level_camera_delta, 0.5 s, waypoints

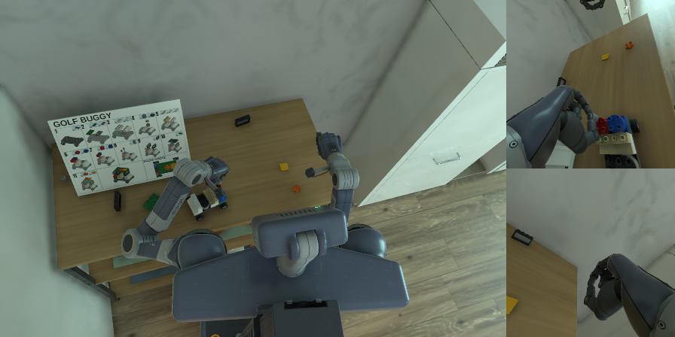R 337 1117 706, -3 87 50, -14 -50 86, 0, tips 17 40 105, 20 51 108, 7 44 67, -10 42 60, -22 40 55. L -23 1174 571, 0 100 0, -66 0 -75, 4, tips 18 -33 106, 18 -59 108, 6 -45 63, -10 -42 56, -22 -42 51. Base. Camera 1268, 8 88 47, 100 -9 0

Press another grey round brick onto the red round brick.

R500500500t500502499i499499500m500500500r500500500l501500500 L496503501501500498496t500495497i501507496m500501501r500501501l500500500 B500500500
